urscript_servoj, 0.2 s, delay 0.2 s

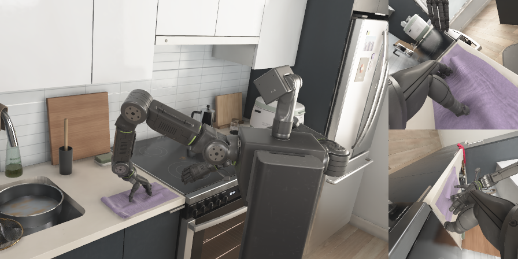R joints 93 -11 -117 97 30 -15 20, 323 281 974, 43 45 -78, -62 78 11, 26, tips 12 20 105, 18 58 106, 3 58 105, -10 59 102, -23 61 92. L joints -1 118 -68 109 24 35 35, 247 479 921, 2 -2 -100, -68 73 -2, 81, tips 13 8 103, 18 -89 104, 3 -90 105, -11 -90 102, -24 -88 86. Torso joints 784. Camera -1170 345 1739, 94 -4 -33, 0 -99 11
servoj([1.6174, -0.2002, -2.0392, 1.6854, 0.5264, -0.2548, 0.3421]) # right
rq_move(173) # right
set_thumb([0.012, 0.020, 0.105]) # right
set_index([0.018, 0.058, 0.106]) # right
set_middle([0.003, 0.058, 0.105]) # right
set_ring([-0.010, 0.059, 0.102]) # right
set_little([-0.023, 0.061, 0.092]) # right
servoj([-0.0159, 2.0545, -1.1878, 1.8949, 0.4106, 0.6118, 0.6112]) # left
rq_move(0) # left
set_thumb([0.013, 0.008, 0.103]) # left
set_index([0.018, -0.089, 0.104]) # left
set_middle([0.003, -0.090, 0.105]) # left
set_ring([-0.011, -0.090, 0.102]) # left
set_little([-0.024, -0.088, 0.086]) # left
set_torso([0.784])

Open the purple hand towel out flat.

servoj([1.6193, -0.2020, -2.0403, 1.6825, 0.5288, -0.2520, 0.3425]) # right
set_index([0.018, 0.059, 0.106]) # right
set_middle([0.003, 0.059, 0.106]) # right
set_little([-0.023, 0.062, 0.092]) # right
servoj([-0.0230, 2.0444, -1.1700, 1.9065, 0.4058, 0.5894, 0.6177]) # left
set_thumb([0.012, 0.007, 0.103]) # left
set_middle([0.004, -0.087, 0.106]) # left
set_little([-0.023, -0.088, 0.086]) # left
